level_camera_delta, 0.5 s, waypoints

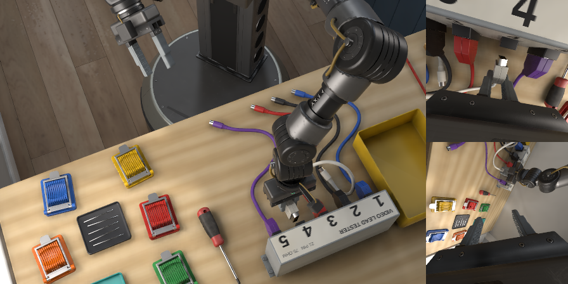R -141 1091 707, 42 61 -67, 73 -67 -15, 64. L 152 1360 488, 4 100 -9, -92 0 -39, 19. Camera 1417, -2 90 43, 100 2 0

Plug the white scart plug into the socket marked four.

R500500500 L503501493499500500481
